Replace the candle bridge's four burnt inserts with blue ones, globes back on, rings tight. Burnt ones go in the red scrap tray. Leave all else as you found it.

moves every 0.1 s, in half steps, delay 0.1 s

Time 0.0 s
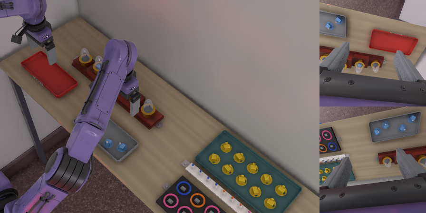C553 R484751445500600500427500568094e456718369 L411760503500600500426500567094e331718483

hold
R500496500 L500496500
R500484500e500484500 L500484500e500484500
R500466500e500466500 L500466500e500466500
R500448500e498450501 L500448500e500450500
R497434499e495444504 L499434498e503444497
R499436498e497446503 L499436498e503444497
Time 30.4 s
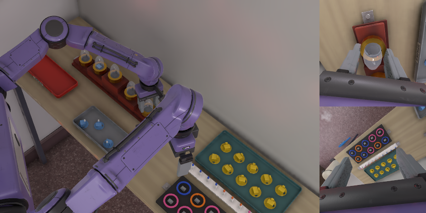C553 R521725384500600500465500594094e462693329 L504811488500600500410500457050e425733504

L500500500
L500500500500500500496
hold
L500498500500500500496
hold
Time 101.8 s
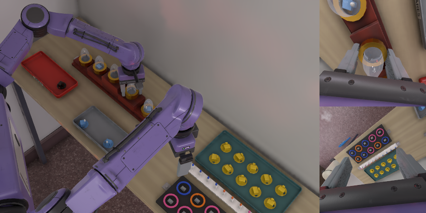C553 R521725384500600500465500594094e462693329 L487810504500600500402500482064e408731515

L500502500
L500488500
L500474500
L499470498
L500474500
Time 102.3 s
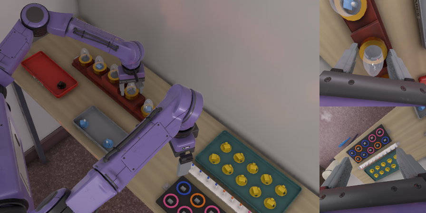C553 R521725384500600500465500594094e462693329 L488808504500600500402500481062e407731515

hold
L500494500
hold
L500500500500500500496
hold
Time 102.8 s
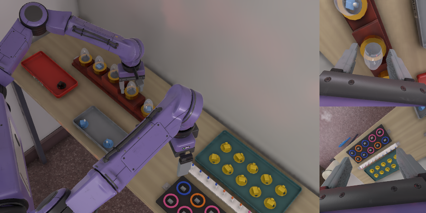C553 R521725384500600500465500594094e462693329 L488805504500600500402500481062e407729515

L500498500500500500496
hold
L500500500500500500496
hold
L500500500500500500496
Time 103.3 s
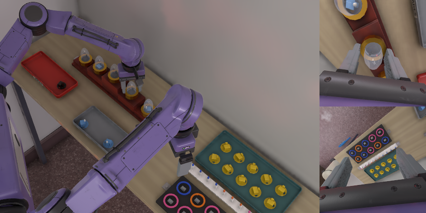C553 R521725384500600500465500594094e462693329 L488805504500600500402500481050e407729515

hold
L500498500500500500496
hold
L500500500500500500496
hold
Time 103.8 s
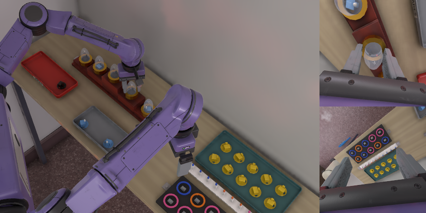C553 R521725384500600500465500594094e462693329 L488805504500600500402500481038e407729515

L499500498500500500496
hold
L500500500500500500496
hold
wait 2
L500486500500500500506
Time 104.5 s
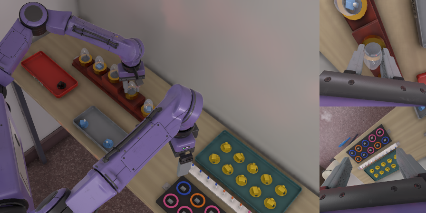C553 R521725384500600500465500594094e462693329 L487805504500600500402500482035e407729515

L500470500e494496502
L500444500
L500424500
L501408508
L503404520
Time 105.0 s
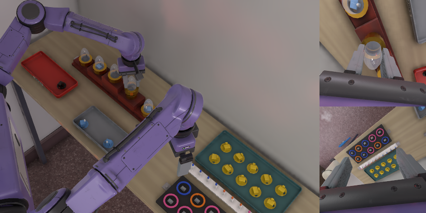C553 R521725385500600500465500594094e462693329 L488796504500600500402500482035e406727515

L505422540e496484495
L508452561
L511494583
L514532597
L514564599
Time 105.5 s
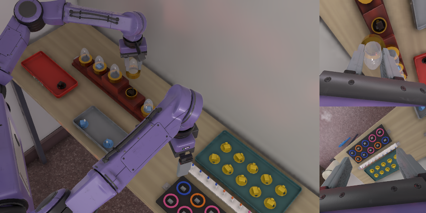C553 R521725384500600500465500594094e462693329 L489784515500600500402500482035e405724514

L512586593
L510602581e525558506
L508610569e527564506
L507612551
L505606534
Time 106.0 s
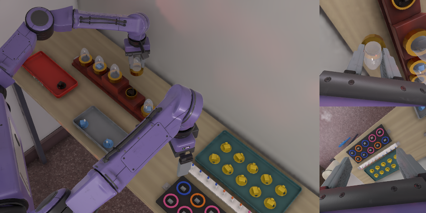C553 R521725384500600500465500594094e462693329 L492803533499600499402499482035e411734515

L502590518
L503572508
L501550502
L500534500
hold
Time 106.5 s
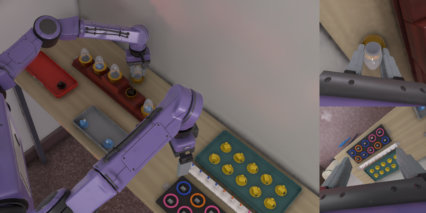C553 R521725384500600500465500594094e462693329 L492820536500600500402500482035e415742514

L500508500
hold
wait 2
L500500500
hold
hold
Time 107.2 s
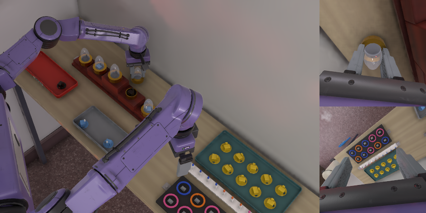C553 R521725384500600500465500594094e462693329 L492821536500600500402500482035e415743514

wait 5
L500500500500500500510
hold
hold
hold
L500496500
L500480500500502500500
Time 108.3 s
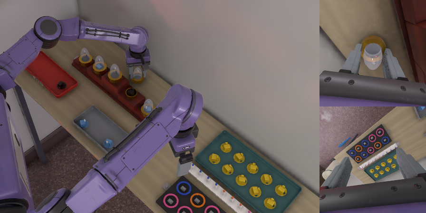C553 R521725384500600500465500594094e462693329 L492821536500600500402500482045e415743514

L499458498500506500500
L499430492500518500500
L496408482500534500500
L494396464500550500500e473458507
L492396444500562500492e467462509
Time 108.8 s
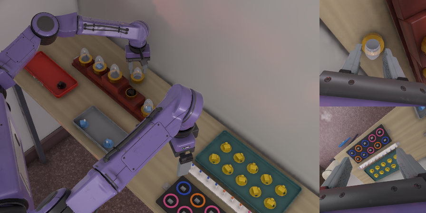C553 R521725385500600500465500594094e462693329 L492811535500600500400500490045e413738514

L488410420500568500500
L486430401501572502494
L484462389501570502500
L483492387499568503500
L486528401499560503500e494512506
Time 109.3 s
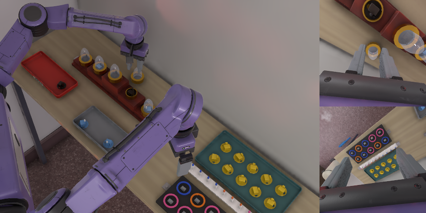C553 R521725384500600500465500594094e462693329 L490794519501600501407500538032e406731516

L489554424498552501500e498522507
L492570452498536501500e504530507
L496568476498522501500e506526504
L499556490
L499542498500504500492
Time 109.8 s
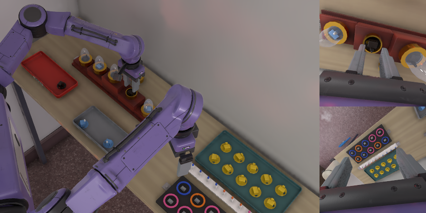C553 R521725384500600500465500594094e462693329 L487803504500600500426500567032e406734517

L500524500
L500510500500500500492
hold
L498502501500500500492
hold
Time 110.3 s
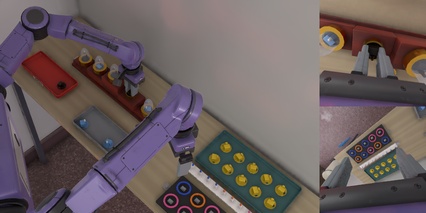C553 R521725384500600500465500594094e462693329 L487809504500600500427500568020e407736517

hold
L500502500
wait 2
L500480500
L498458501
L487426504
L471408508500502500500e463472508
L443406517500506500500e436478517
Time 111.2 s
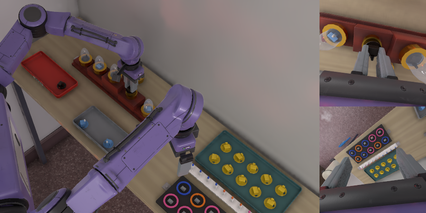C553 R522726384500600500465500594094e462693329 L486801504500600500427500568020e405733517

L419416528500508500500e413490525
L395438538500510500500e396506529
L383458540499510503500
L375480542499512503500
L372494541499512503500
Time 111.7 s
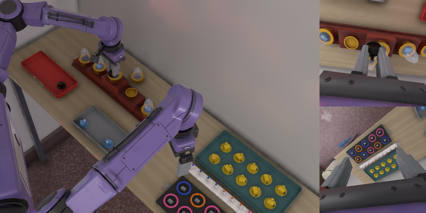C553 R521725384500600500465500594094e462693329 L468786511501600500431501573020e387732522

L371506542501512502500
L371514542501510502500
L373524543501510504500
L373532543501510504500
L376540540501510504500
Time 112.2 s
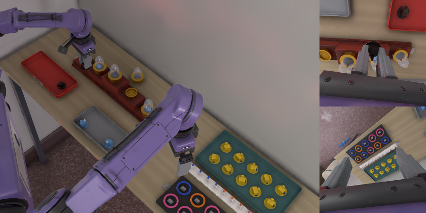C553 R521725384500600500465500594094e462693329 L441788520501600500438501578020e360747524

L378546539501510502500
L382556538499510503500
L386564538499510503500
L400574534501510502500
L417578528501508502500
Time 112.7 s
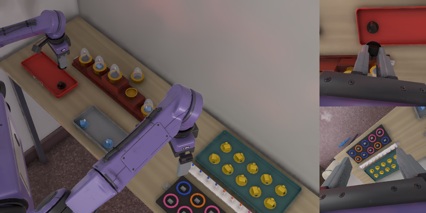C553 R521725384500600500465500594094e462693329 L416799528501600500444501583020e340769513

L443578517
L465568510501504502500
L485546505501502502500
hold
L500506500
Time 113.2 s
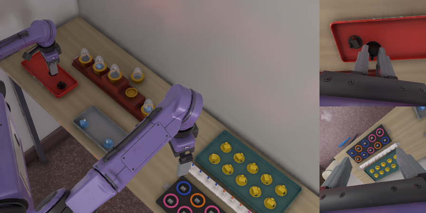C553 R521725384500600500465500594094e462693329 L407813531500600500447500585020e332783501

hold
hold
hold
L500518500
L499534498
L499544498e496514487
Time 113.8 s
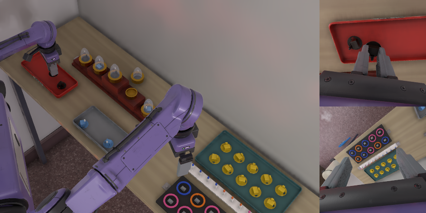C553 R521725384500600500465500594094e462693329 L407814531500600500447500585020e332783501

L499544498
L500536500
L500528500500500500510
L500516500500500500509
hold
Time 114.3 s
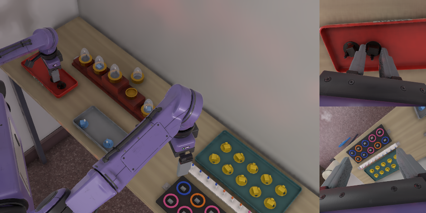C553 R521725384500600500465500594094e462693329 L407823531500600500447500585030e332786498

hold
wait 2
L500478500
L500454500
L504420494502502499500
L509398484500504500500e500438538
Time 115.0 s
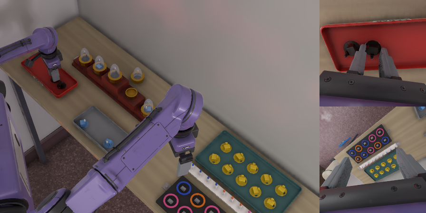C553 R521725385500600500465500594094e462693329 L407820531500600500447500585029e331785499

L525388462500510500500e512428547
L541392440500514500500e522426552
L559412417500516500500e533430554
L568434401500516500492
L575458390498516501500
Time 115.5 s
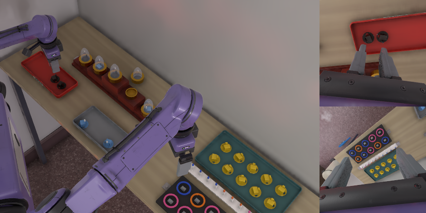C553 R521725384500600500465500594094e462693329 L412799523501600501453500588029e334770509

L577476383498516501500
L580494380498516501500
L580508380498518501500
L579524383499518498500
L575536386499516498500
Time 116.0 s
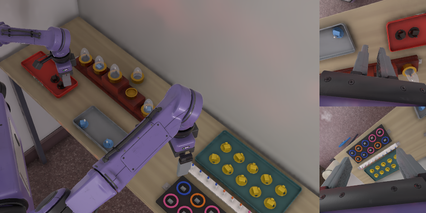C553 R521725384500600500465500594094e462693329 L428793498499600501464499593021e350756520

L569552397499514498500
L561562412497512499500
L544568437497510499500
L527566461
L511546484499504496500
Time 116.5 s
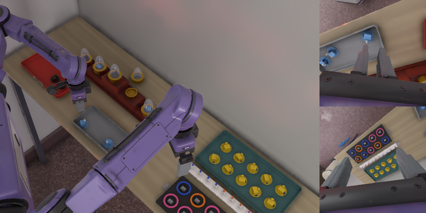C553 R521725384500600500465500594094e462693329 L442804478499600501473499596021e374741525

L504524494
hold
L500502500
hold
hold
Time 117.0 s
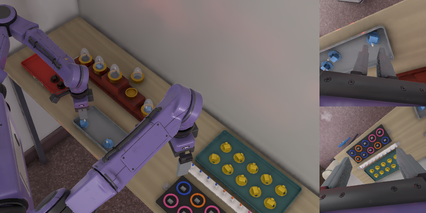C553 R521725384500600500465500594094e462693329 L443810476500600500475500597021e377741525

L503514501500502500500
L503528501500506500500
L503538501
L500540500
L500538500
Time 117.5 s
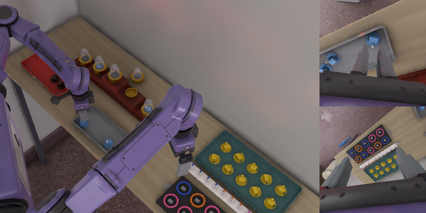C553 R521725384500600500465500594094e462693329 L444813476500600500477500597021e378742525

L500534500
L500528500
L500520500500500500500
L500512500
L500506500
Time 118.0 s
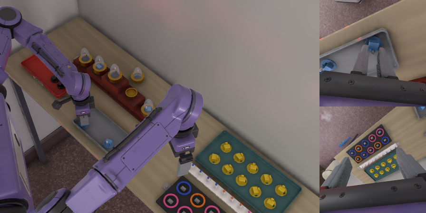C553 R521725384500600500465500594094e462693329 L444820476500600500477500597021e380744525

hold
L500500500500500500492
hold
hold
L500500500500500500494
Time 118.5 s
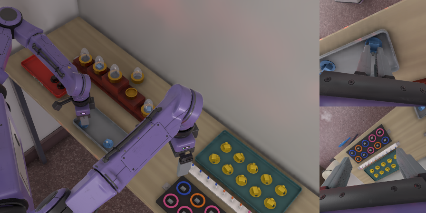C553 R521725384500600500465500594094e462693329 L444821476500600500477500597013e380744525

hold
L500500500500500500497
hold
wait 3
L500482500
L501462502
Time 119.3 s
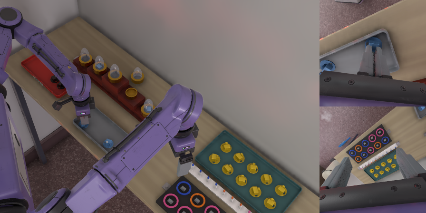C553 R521725384500600500465500594094e462693329 L444821476500600500477500597007e380744525

L511446507500496500500
L524444515500490500500e503486497
L548442530500476500500e516482497
L568444545500462500500
L585444558500452500500
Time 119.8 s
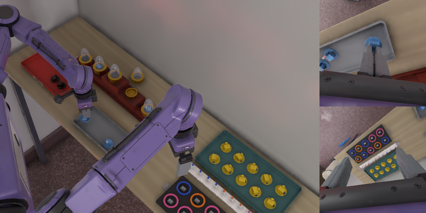C553 R521725384500600500465500594094e462693329 L447811478500600500472500596007e379741525

L595448563500448500500
L598452566500446500500
L601458567500446500500e562472483
L601464567501446497500e565478480
L601470567501448497500e568482477
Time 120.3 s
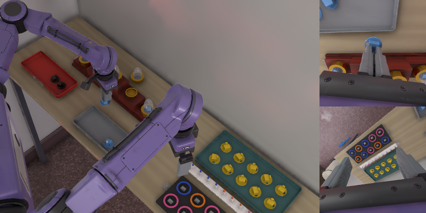C553 R521725384500600500465500594094e462693329 L467801491499600500439500579007e390734522

L593480562501454497500e566486476
L582492555502462499500e561490475
L560512541502474499500e549502481
L539530529502484499500
L520540514
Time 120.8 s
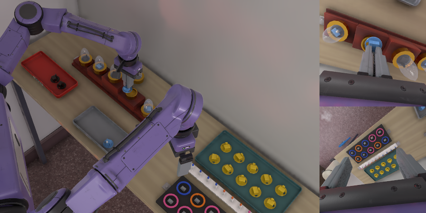C553 R521725384500600500465500594094e462693329 L486797503499600500417499556007e404731517

L508540506
L501528502
hold
hold
hold
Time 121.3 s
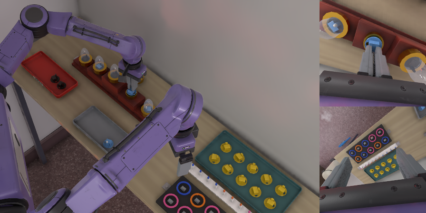C553 R521725384500600500465500594094e462693329 L488804505500600500415500553007e407733516

L500500500
hold
L500502500
L500504500
L500508500
L500508500
L500508500
hold
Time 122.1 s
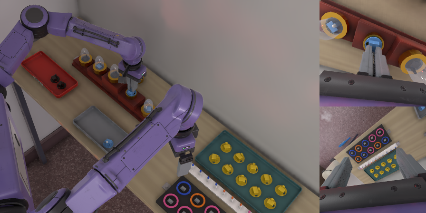C553 R521725384500600500465500594094e462693329 L488805505500600500415500553007e407734516

hold
hold
L500506500
L500512500
hold
L500506500500500500511
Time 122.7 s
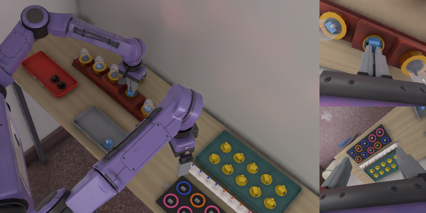C553 R521725384500600500465500594094e462693329 L488806505500600500415499553007e407734516

hold
hold
hold
L499496498
L499480498
L500458500499498498500e492488501
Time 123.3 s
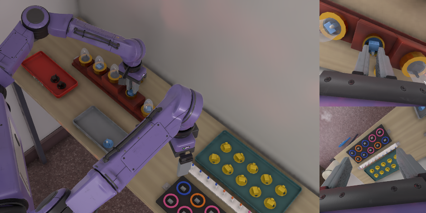C553 R521725384500600500465500594094e462693329 L488807505500600500415499553018e407734516

L502436512499486498500e491480499
L503424527500474500500e491476497
L506434555500458500500e498478494
L509454583500446500529e504486494
L513486607500436500500e513500494
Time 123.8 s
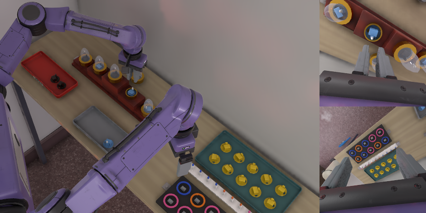C553 R521725384500600500465500594094e462693329 L489794511500600500408500538020e406730516

L514514618500430500500e525514494
L512542610500432500500
L510558594500438500500
L507566563500454500500
L505562539502470499500
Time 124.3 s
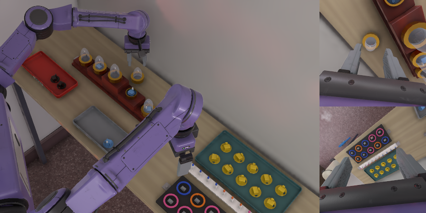C553 R521725385500600500465500594094e462693329 L492799533500600499400500492047e410733514

L501544516502486499500
L500524506502494499500
hold
L500500500
hold
hold
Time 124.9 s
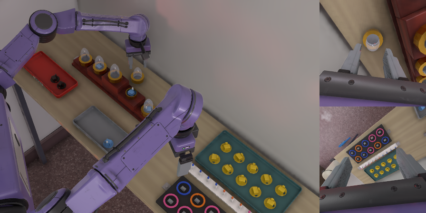C553 R521725384500600500465500594094e462693329 L492806536500600500402500482047e413736514

L500526500
L500550500
L500568500e507532502
L500566500
L500554500
L499540498
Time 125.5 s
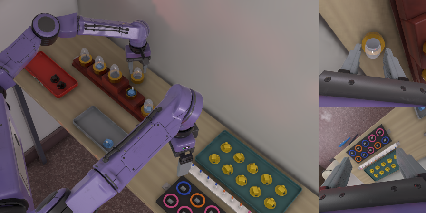C553 R521725384500600500465500594094e462693329 L492815536500600500402500482047e414740514

L499524498
hold
hold
L500500500500500500496
L500498500
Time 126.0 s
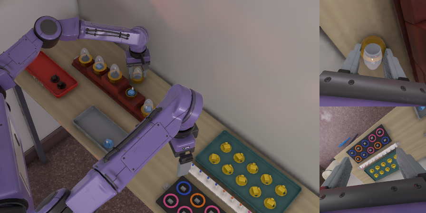C553 R521725384500600500465500594094e462693329 L492821536500600500402500482047e415743514

L500498500500500500496
hold
L500500500500500500496
hold
L500500500500500500496
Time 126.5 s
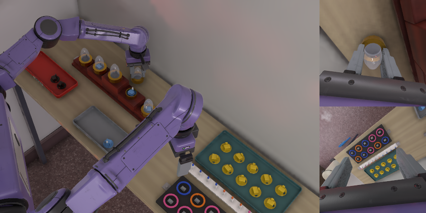C553 R521725384500600500465500594094e462693329 L492821536500600500402500482035e415743514

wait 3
L500480500500500500506
L499458498
L500426494
L497404484e480462505
L494388468
